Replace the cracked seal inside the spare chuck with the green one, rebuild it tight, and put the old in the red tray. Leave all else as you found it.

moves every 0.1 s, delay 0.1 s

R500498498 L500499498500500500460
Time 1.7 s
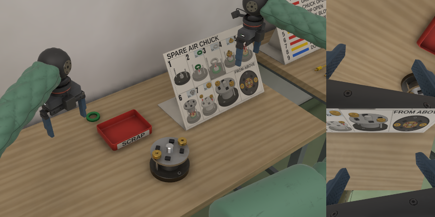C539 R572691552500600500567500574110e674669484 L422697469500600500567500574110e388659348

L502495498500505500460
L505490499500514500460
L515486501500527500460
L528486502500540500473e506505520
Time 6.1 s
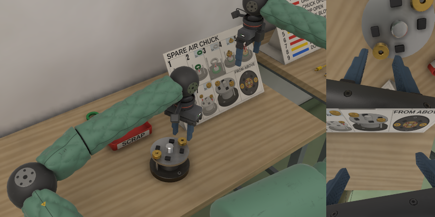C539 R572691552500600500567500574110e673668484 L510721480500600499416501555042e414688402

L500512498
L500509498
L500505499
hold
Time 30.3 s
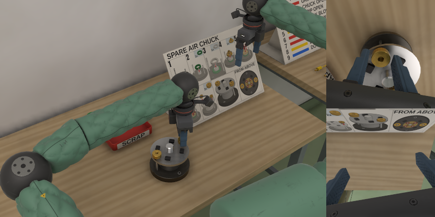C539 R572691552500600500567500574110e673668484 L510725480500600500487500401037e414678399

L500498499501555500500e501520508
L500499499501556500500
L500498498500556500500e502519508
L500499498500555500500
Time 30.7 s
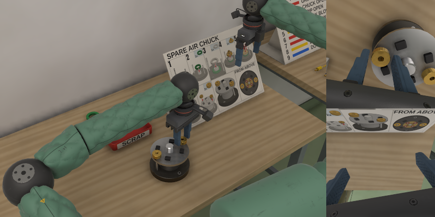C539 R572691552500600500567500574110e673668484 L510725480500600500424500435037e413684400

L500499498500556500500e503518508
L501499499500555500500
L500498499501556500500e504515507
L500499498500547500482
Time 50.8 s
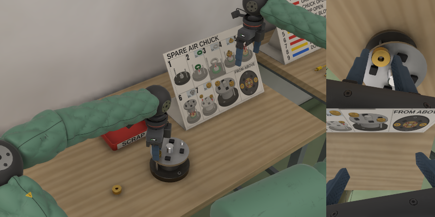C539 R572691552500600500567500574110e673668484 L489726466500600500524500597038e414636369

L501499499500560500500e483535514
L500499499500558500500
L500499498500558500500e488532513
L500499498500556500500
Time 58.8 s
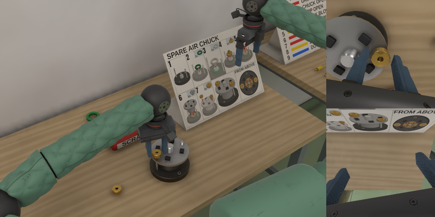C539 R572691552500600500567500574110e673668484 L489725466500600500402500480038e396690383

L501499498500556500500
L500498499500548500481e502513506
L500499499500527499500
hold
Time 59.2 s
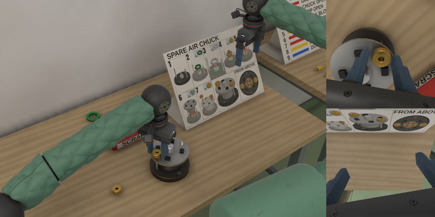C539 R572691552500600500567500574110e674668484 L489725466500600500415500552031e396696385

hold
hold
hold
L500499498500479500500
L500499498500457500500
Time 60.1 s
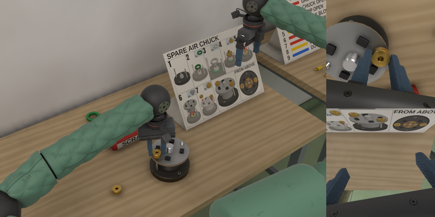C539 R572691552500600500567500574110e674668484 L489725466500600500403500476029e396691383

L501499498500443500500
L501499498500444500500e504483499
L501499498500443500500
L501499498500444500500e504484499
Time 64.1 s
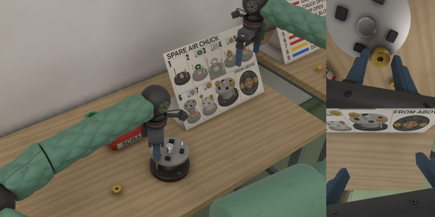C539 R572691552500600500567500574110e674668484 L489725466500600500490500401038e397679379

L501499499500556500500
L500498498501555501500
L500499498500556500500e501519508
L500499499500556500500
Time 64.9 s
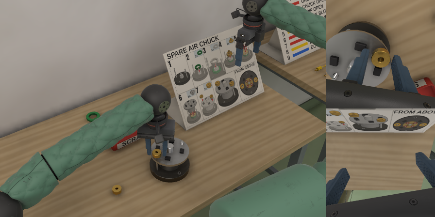C539 R572691552500600500567500574110e673668484 L489725466500600500403500522038e396694384

L500499499500528500500
L500498498500509500500
hold
hold
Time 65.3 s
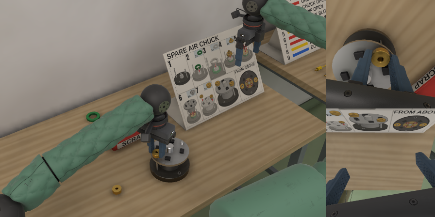C539 R572691552500600500567500574110e674668484 L489725466500600500416500555029e396698385

hold
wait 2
L500499498500480500500e502494501
L500499498500459500500
L500499498500450500500e502487499
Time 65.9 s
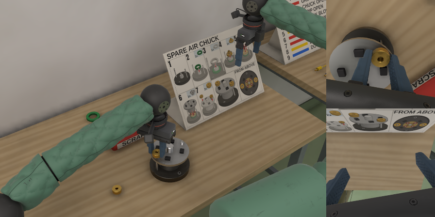C539 R572691552500600500567500574110e674668484 L489725466500600500407500537029e396697385

L500499498500445500500
L500499498500444500500
L500499498500443500500e503484499
L500499498500444500500
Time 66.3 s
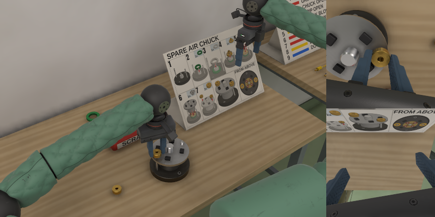C539 R572691552500600500567500574110e673668484 L489725466500600500415500448029e396688382

L500499498500444500500
L500499498500444500500e504484499
L500499498500444500500
L500499498500445500500e505483499
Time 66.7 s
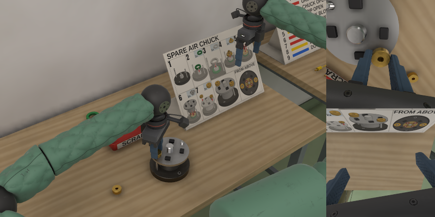C539 R572691552500600500567500574110e674668484 L489725466500600501473501404029e396682381

L500499498500444500500
L500499498500445500500e506482499
L500499498499444500500
L500499498499444500500e508479499
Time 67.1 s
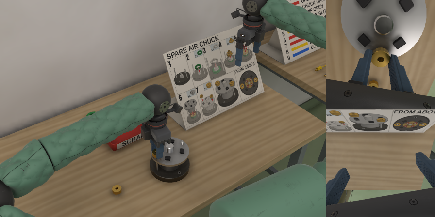C539 R572691552500600500567500574110e674668484 L489725466500600500562500422029e398672378

L500499498500444500500
L500498498500444500500e509478498
L500497499500446500500
L500496499500448500500e511478499
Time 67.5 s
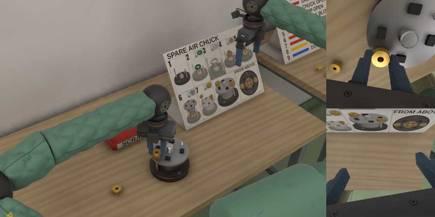C539 R572691552500600500567500574110e674668484 L489725466500600500599500484029e400663376

L500496498500454500500e511480499
L500496498500473500500
L500498499500491500500
hold
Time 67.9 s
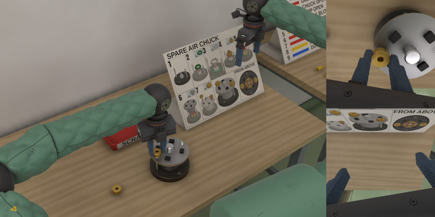C539 R572691552500600500567500574110e673668484 L489724466500600500593500537029e404654373

hold
L500492498
L499486495
L492486485501499500500
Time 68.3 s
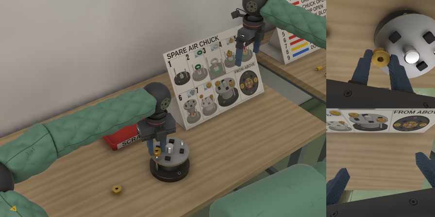C539 R572691552500600500567500574110e673668484 L489722466500600499593500538029e404654373

L484492474501498500500
L476500464500497500500e480502470
L472509458499497500500e478505465
L472516456500497500500e476510463
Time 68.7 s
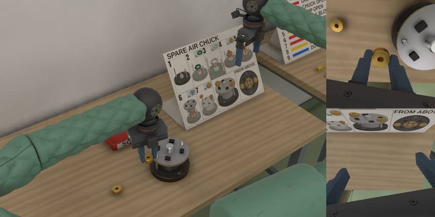C539 R572691552500600500567500574110e673668484 L481721454500600500591500541029e398653363

L474521460500497500500e478514467
L476527464499497500500e479517471
L481531469499497500500e482519477
L487529478e488517488
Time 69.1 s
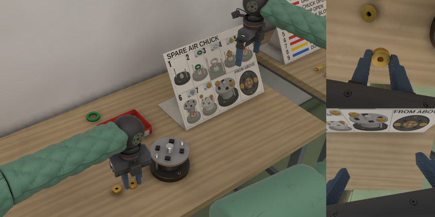C539 R572691552500600500567500574110e674669484 L470732437500600500589500545029e387658345

L492526486500498500500e492515496
L497518494
L499510497
L500504498
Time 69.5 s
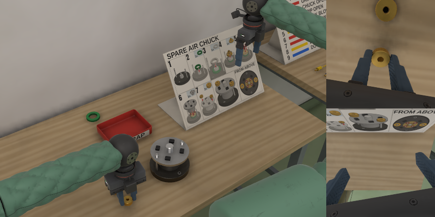C539 R572691552500600500567500574110e674669484 L467743433500600500588500547029e383663341

hold
hold
hold
L500499499
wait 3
L500502499
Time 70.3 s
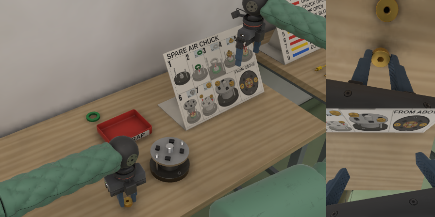C539 R572691552500600500567500574110e674669484 L467744432500600500588500547029e383664341

L500506499
L500506499
L500504499500500500514
hold
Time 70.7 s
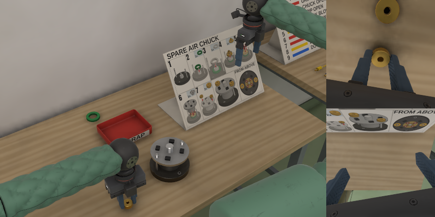C539 R572691552500600500567500574110e674669484 L467746433500600500588500547029e383665342

hold
hold
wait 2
L500492499
L501483499501500500497
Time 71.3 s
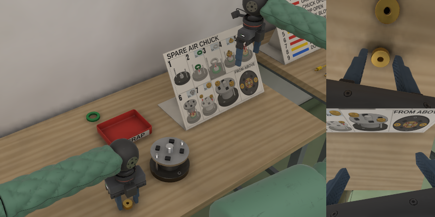C539 R572691552500600500567500574110e674669484 L467746433500600499588500547043e383666342

L504471504501499500500e507486503
L509462510500498500500
L517459519500497500500
L524464527500497500500
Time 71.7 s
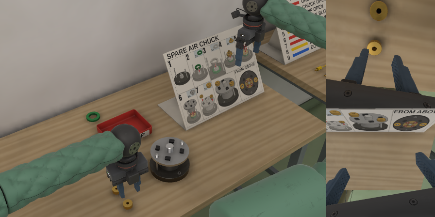C539 R572691552500600500567500574110e674669484 L469733436500600500587500549040e385659342

L528468534500498500500e526482540
L530473536500498500500e528484542
L532478538500497500500e529488544
L532483539501497500500e530493546
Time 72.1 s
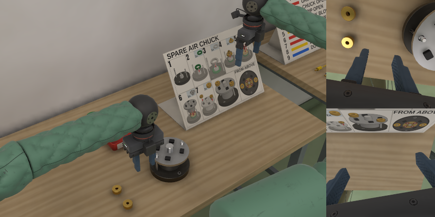C539 R572691552500600500567500574110e673669484 L482720451500600500585500552040e396651356

L531488537501498500500e530496544
L529493534501498500500e529499540
L525498529501498500500e525502536
L519502522501498500500e519505529
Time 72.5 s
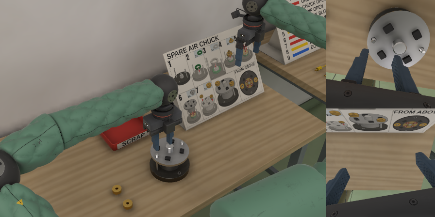C539 R572691552500600500567500574110e673668484 L495717468500600500583500555040e408647374

L511505512e512506520
L505506504
L501503500
hold
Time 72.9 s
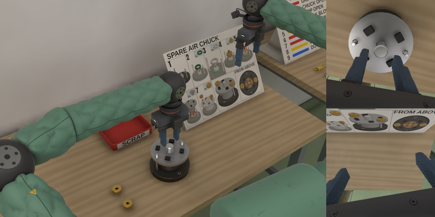C539 R572691552500600500567500574110e673668484 L500719473500600500583500556040e414648381

L500499499
hold
hold
hold
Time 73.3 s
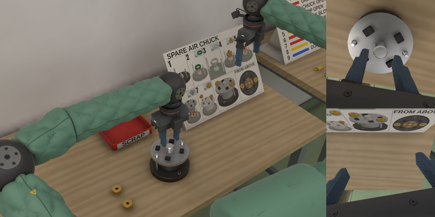C539 R572691552500600500567500574110e673668484 L500719473500600500583500556040e414648381

hold
L500505499
L500512499
L500516498
L500516498
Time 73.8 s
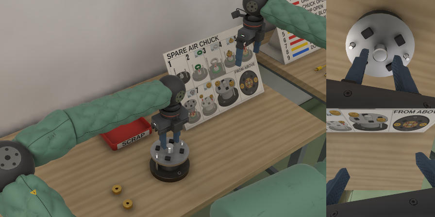C539 R572691552500600500567500574110e673668484 L499724473500600500583500556040e413651382

L500511498
L500506498
L500502499
hold
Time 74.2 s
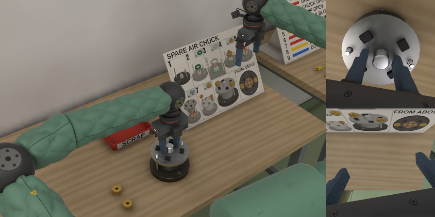C539 R572691552500600500567500574110e673668484 L499728473500600500583500556040e412652383

hold
L501498498500499500475
hold
L500499498500500500500
hold
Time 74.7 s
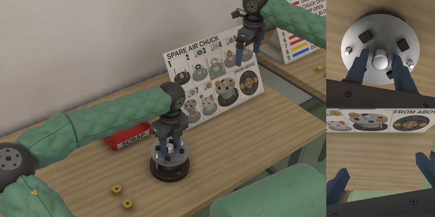C539 R572691552500600500567500574110e673668484 L500728473500600500582500557029e412653383

L500499499
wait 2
L500492499e504498503
L500484499
L500475498
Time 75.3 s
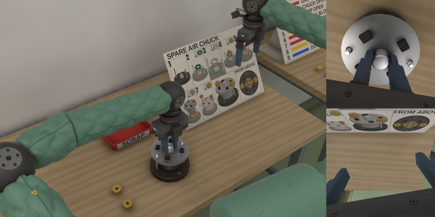C539 R572691552500600500567500574110e673668484 L499726473500600500582500557026e413651382

L500468498
L500465498
L500466499e507490499
L498468499e507490499
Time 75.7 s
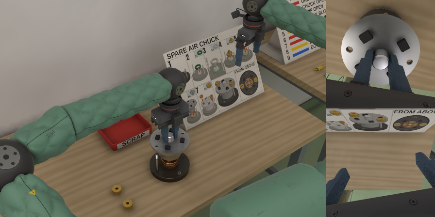C539 R572691552500600500567500574110e674668484 L499714473500600500582500557026e414648380

L494471499e503494498
L478478499e494500493
L462486498e486506488
L452497498e480512486
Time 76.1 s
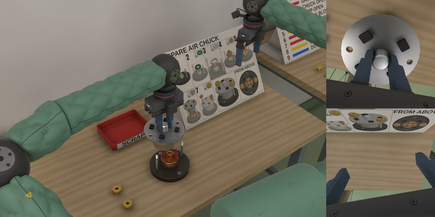C539 R572691552500600500567500574110e673668484 L493704473500600500582500557026e413644376

L448505499e479516487
L451515499e479520489
L455524499e480522491
L464532499e483524496
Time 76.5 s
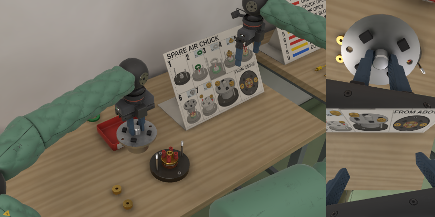C539 R572691552500600500567500574110e673668484 L471709473500600500582500557026e403649368

L472536498e486524500
L483533498e490521503
L492528498e494518507
L498518498e498513508
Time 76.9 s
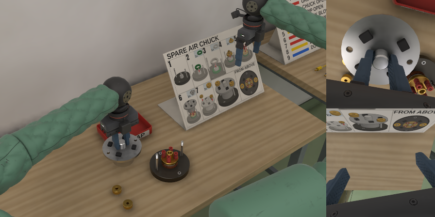C539 R572691552500600500567500574110e674669484 L460725473500600500582500557026e396658365

L499509499e500508507
L500502499e501505506
Le501504506
hold
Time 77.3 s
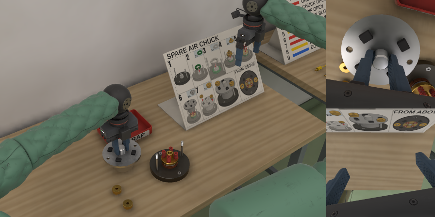C539 R572691552500600500567500574110e674669484 L460730473500600500582500557026e395661365

hold
hold
L500501498
L500504498
L500504498
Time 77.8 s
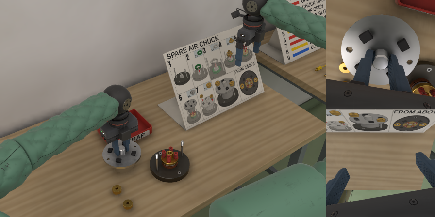C539 R572691552500600500567500574110e674669484 L460731473500600500582500557026e395661365

L500503499500500500515
L500501499
hold
hold
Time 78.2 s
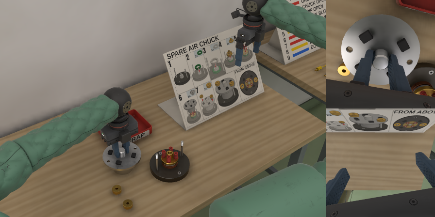C539 R572691552500600500567500574110e674669484 L460733473500600500582500557041e394663366

hold
hold
L500494498
L500487498500501500529
L501479498500505500500e504495502
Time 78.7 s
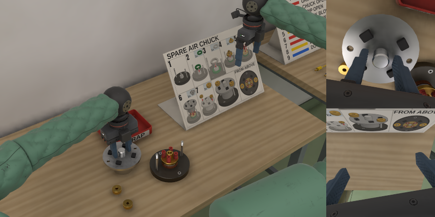C539 R572691552500600500567500574110e674669484 L460731473500600500582500557051e394662366

L502475499500511500500e505495504
L510476499500520500500e506499509
L521481499500528500500e507503515
L534488499500536500500e509508522
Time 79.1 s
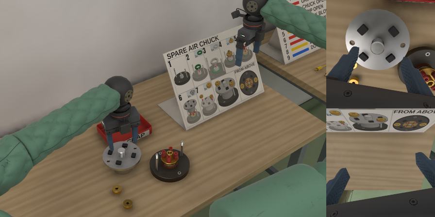C539 R572691552500600500567500574110e674669484 L463722473500600500593500536070e396660365

L545493499500544500500e512511528
L549498499500547500500e514515532
L548501498500547500500e515517533
L544505498500544500500e514519532
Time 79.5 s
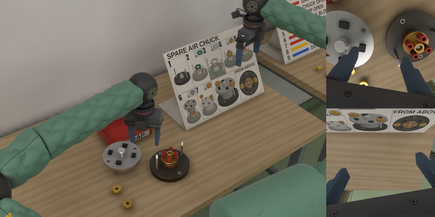C539 R572691552500600500567500574110e674669484 L482720473500600500596500471070e400663375

L538507498500538499500e513519529
L529510498500531499500e511517524
L521511498500525500500
L512509498500517500500
